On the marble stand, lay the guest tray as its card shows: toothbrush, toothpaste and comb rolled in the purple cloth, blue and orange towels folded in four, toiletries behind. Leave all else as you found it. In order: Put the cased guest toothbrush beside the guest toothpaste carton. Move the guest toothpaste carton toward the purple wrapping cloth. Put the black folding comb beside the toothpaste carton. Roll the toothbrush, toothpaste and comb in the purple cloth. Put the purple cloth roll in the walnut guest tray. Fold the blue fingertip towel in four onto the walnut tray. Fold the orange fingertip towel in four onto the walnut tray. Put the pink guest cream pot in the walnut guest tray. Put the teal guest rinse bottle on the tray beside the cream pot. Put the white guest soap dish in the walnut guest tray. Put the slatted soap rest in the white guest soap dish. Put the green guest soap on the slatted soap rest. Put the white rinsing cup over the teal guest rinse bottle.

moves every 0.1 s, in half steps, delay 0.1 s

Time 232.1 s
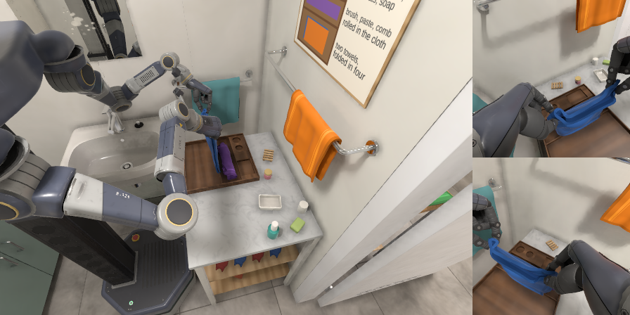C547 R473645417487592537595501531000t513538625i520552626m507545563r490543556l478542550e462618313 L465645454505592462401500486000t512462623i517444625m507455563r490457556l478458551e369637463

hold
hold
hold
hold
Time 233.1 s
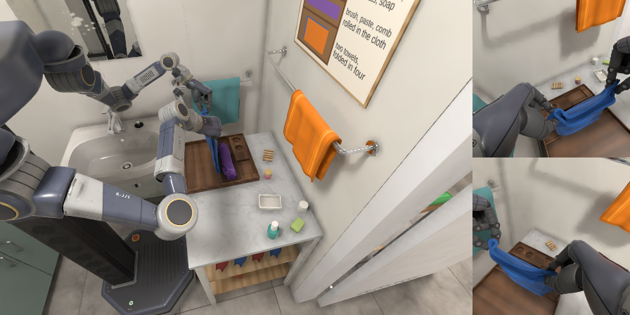C547 R473645416487592537595500531000t513538625i520552626m507545563r490543556l478542550e462618312 L465645453505592462401500486000t512462623i517444625m507455563r490457556l478458551e369636464

hold
hold
hold
hold
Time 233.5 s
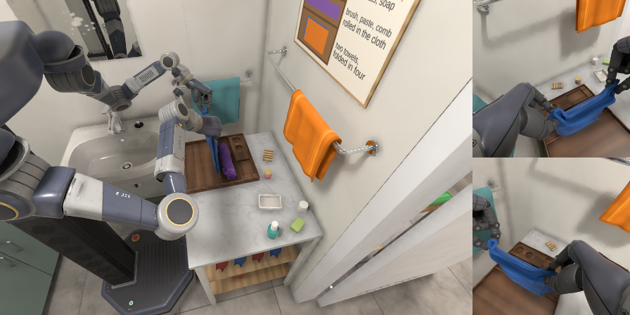C547 R473645416487592537595500531000t513538625i520552626m507545563r490543556l478542550e463617312 L465645453505592462401500486000t512462623i517444625m507455563r490457556l478458551e369636464

hold
hold
R492500496 L493500498
R486502496 L487502497500498500500
R481506495500502500500 L479506496
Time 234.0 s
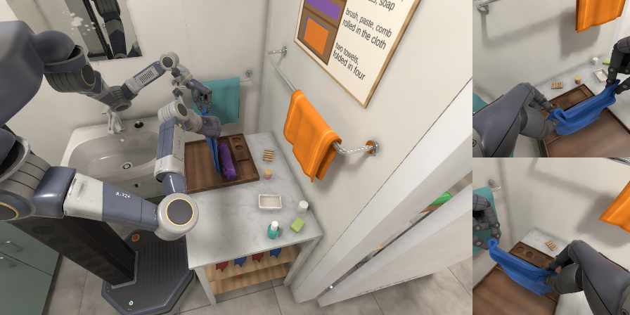C547 R472645416487592537595500531000t513538625i520552626m507545563r490543556l478542550e463617312 L464645453506592462401500485000t512462623i517444625m507455563r490457556l478458551e368637463

R478508495 L475508494500498500500
R477512493500502500500 L476512496
R479518494 L479518494
R482524494498500504500 L482524494500500503500
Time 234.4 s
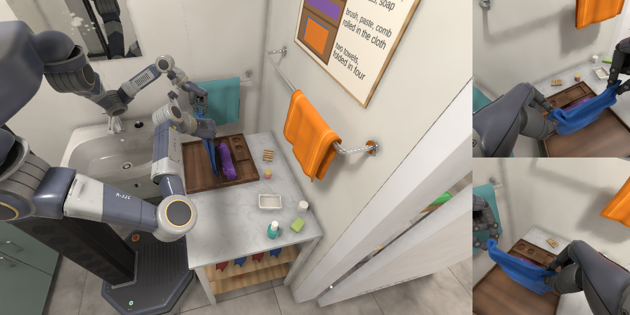C547 R467648415488592537595501530000t513538625i520552626m507545563r490543556l478542550e461620312 L459648453506592462401500484000t512462623i517444625m507455563r490457556l478458551e364640458

R482526494 L483526495499500506500
R482526494498500504500 L482526494499500506500
R482524494498500504500e495510497 L482524494499500506500e486508486
R481524492500500503500e493508495 L479522494e486508486
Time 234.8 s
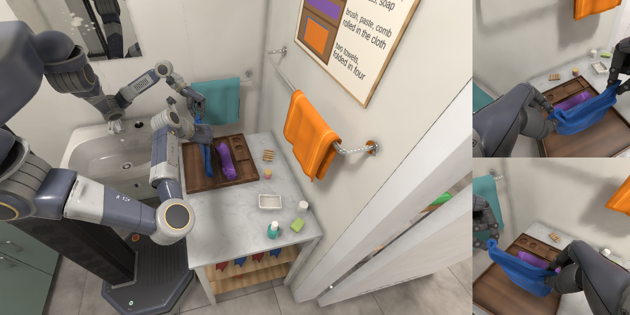C547 R464654415484592536595504530000t513538625i520552626m507545563r490543556l478542550e459623312 L456654452503592461401496484000t512462623i517444625m507455563r490457556l478458551e361643454

R479524494500500503500e493512495 L479522494e484510480
R478522492e492514496 L478522492500500503500
R478522492e491514495 L479522494
R479522494500500503500e490512498 L479522494
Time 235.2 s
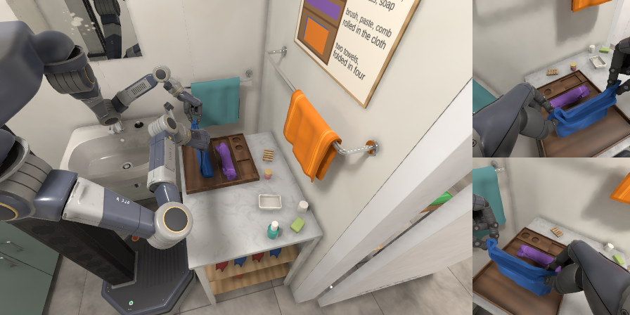C547 R460659413483592536595506530000t513538625i520552626m507545563r490543556l478542550e457626311 L451660451501592461401494484000t512462623i517444625m507455563r490457556l478458551e358645449

R479524494e490512498 L479522494501500502500
R481524492 L479524494501500504500
R482524494500500503500 L481524492
R482524494 L482524494500500503500e501518460
